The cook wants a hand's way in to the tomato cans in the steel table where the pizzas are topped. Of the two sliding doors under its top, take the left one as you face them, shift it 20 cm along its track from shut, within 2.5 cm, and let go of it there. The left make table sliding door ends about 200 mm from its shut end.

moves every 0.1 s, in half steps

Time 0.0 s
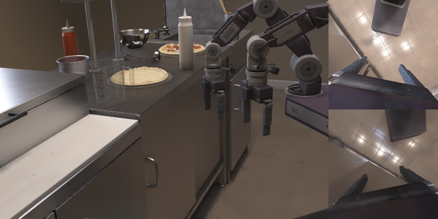C520 R539655649500600500534500406110e588546643 L563635562500600500534500406110e622544555

R502498500 L502498500
R502502500 L502502500
R502514500e500514500 L502514500e500514500
R502528500e502530500 L504528499e502530500
R502540500e502542500 L504542499e502542500
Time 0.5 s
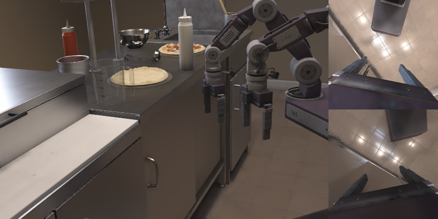C520 R539660649500600500534500406110e587549643 L563640562500600500534500406110e622547555

R502548500e498546500 L502550500e498546500
R502548498e496546501 L502550498e498546500
R502546498e498544500 L502546498e498544500
R502540500e500542500 L502540500e500542500
R502536500e502540500 L502538500e502540500
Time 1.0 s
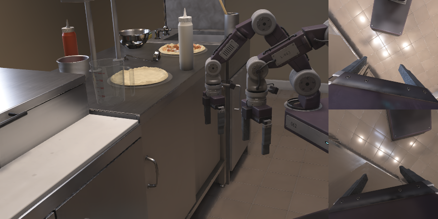C520 R539671649500600500534500406110e587561643 L563652562500600500534500406110e622559555

R502538500e502540500 L502538500e502540500
R502538500e500542500 L502538500e500542500
R502540500e500542500 L502540500e500542500
R502538500e502540500 L502540500e500542500
R502530500e506538499 L502532500e504540499
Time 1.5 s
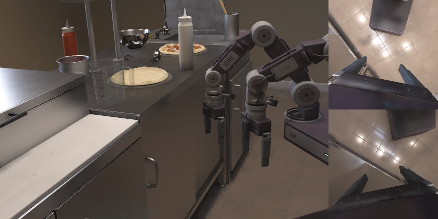C520 R539683649500600500534500406110e587572643 L563664562500600500534500406110e622570555

R502516500e508526498 L502516500e506528499
hold
hold
hold
hold
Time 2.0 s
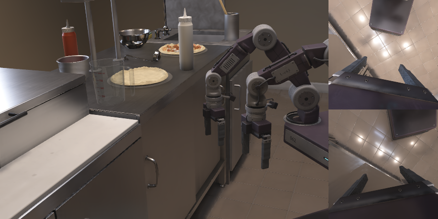C520 R539685649500600500534500406110e588576643 L563665562500600500534500406110e622574555

hold
L487504499499504506500
L469510501497506515500
L453514502497510523500
L442514505496514528500
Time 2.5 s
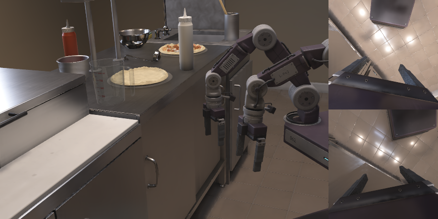C520 R539685649500600500534500406110e588576643 L556668563488599498528502404110e622574555

L434512506497516531500
L428512510497516533500
L429512512497516533500
L427512512498516535500
L427512512498518535500
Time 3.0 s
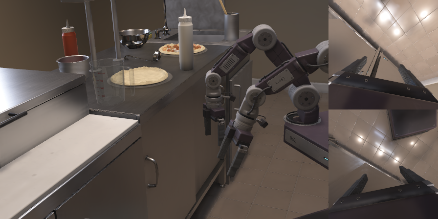C520 R539685649500600500534500406110e588576643 L536672565460592499513505401110e618577557

L429512514498518535500
L431514513500518535500
L431514513501518533460
L433514513501520533460
L434512515501520533460
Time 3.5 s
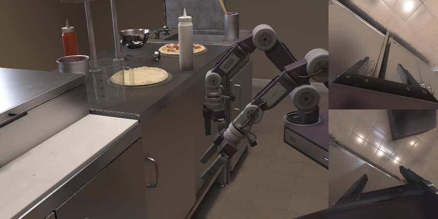C520 R539685649500600500534500406110e588576643 L519676569438578507496505400095e611583557

L434510517503520532464
L434508517505522532500
L436508518505522532500
L437508520505522532500
L439508520505520534500
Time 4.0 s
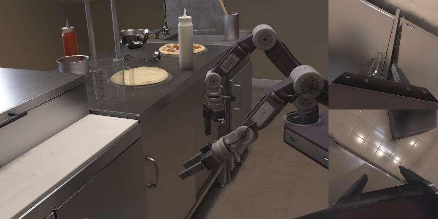C520 R539685649500600500534500406110e588576643 L500679575420555524473504404059e601595555

L445508518507520531500
L454506514506518529500
L464506514506516525500
L475504510502512520500
L485502505501508514500
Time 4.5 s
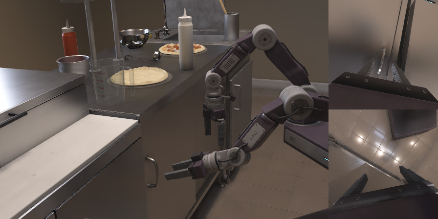C520 R539685649500600500534500406110e588576643 L489681579415536538460500409059e593610552

L495498503502506508500
hold
hold
hold
hold
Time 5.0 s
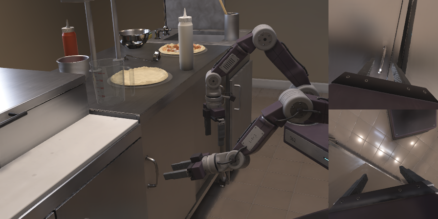C520 R539685649500600500534500406110e588576643 L489681579415534540458500409059e592613551

hold
hold
hold
L485504507
L467514516
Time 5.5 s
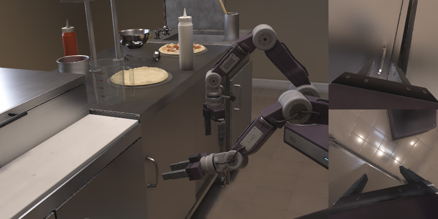C520 R539685649500600500534500406110e588576643 L487682580415534540458500409059e591614551

L452522523
L447524528
L454520524
L465514516500498500460
L479506509500498502460
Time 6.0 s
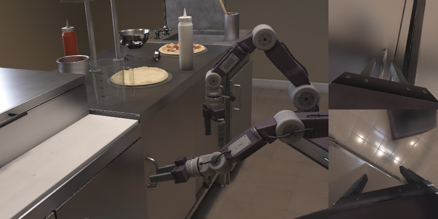C520 R539685649500600500534500406110e588576643 L475688586415535540458500409051e588632555

L491502504500500502460
L496498501500500500479
hold
hold
hold
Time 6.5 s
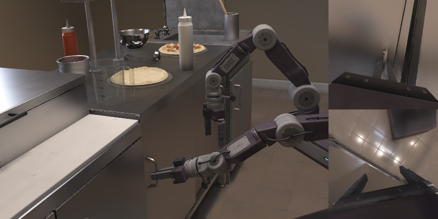C520 R539685649500600500534500406110e588576643 L474688586415535540458500409011e588635555

hold
L505498511
L512498526
L523498550
L534498572
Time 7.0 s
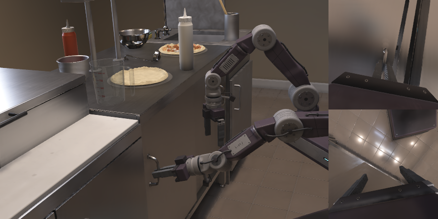C520 R539685648501600500534500406110e588576643 L475688589414534538459500409011e589632558

L540498587
R502498500 L544498595
R502498498 L544498599
L544498599
L544496599
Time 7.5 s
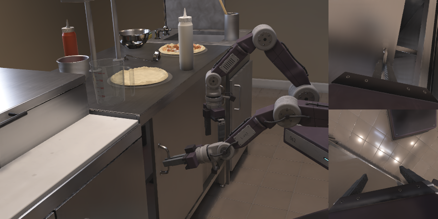C520 R539685649500600500534500406110e588576643 L485688610414534538460500409011e592625571

L544496597
L540496587
L533496575
L525496558
L518496543
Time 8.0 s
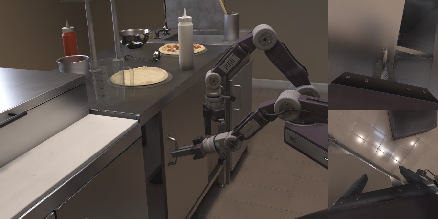C520 R539685649500600500534500406110e588576643 L494688630414535538459500409011e596624581

L510496526
hold
hold
hold
L499496506500502502539
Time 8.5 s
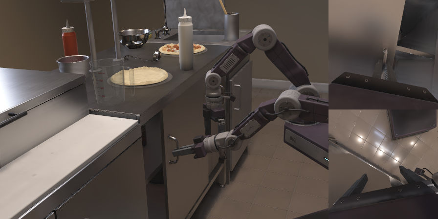C520 R539685649500600500534500406110e588576643 L495688631414535539459500409011e597624583

L498496502500502502540
L500496500500502502540
L502496498500502500540
R502498500 L512496489500502500540
L524496478500500500540
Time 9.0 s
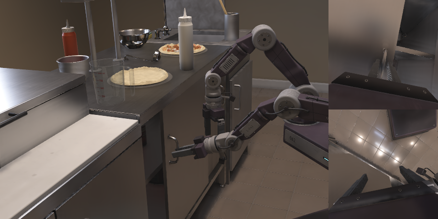C520 R539685649500600500534500406110e588576643 L496689630415535539458500409041e597623582

L541496462500500502540
L548498457500500502540
L546498457500500500540
L538498461500500500540
L530498471500500500540
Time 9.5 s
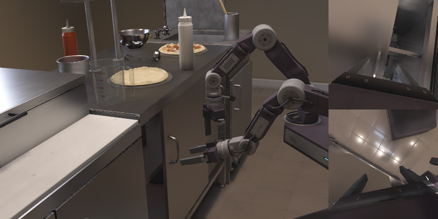C520 R539685649500600500534500406110e588576643 L507688619415534539458500409104e598613578

L520500481500500500519
L510498490
hold
hold
hold
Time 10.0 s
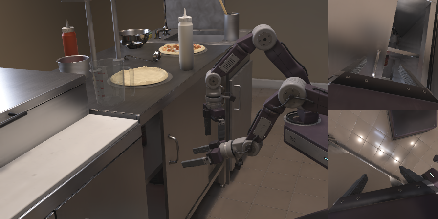C520 R539685649500600500534500406110e588576643 L509688618415534539458500409110e598611577

hold
hold
hold
hold
hold
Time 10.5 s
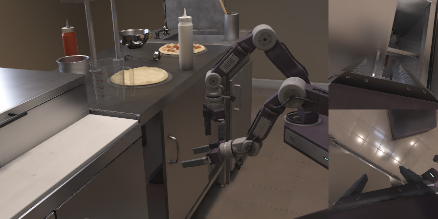C520 R539685649500600500534500406110e588576643 L509688618415534539458500409110e598611577

hold
hold
hold
hold
hold
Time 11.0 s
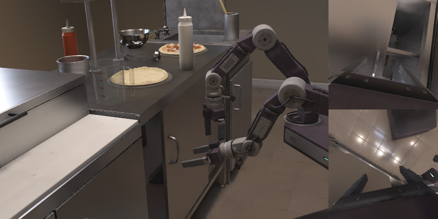C520 R539685649500600500534500406110e588576643 L509688618415534539458500409110e598611577

hold
hold
hold
hold
hold
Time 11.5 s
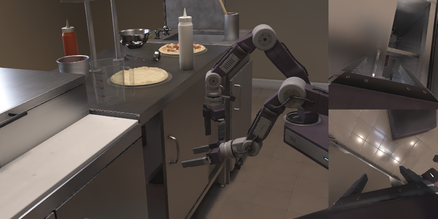C520 R539685649500600500534500406110e588576643 L509688618415534539458500409110e598611577

done
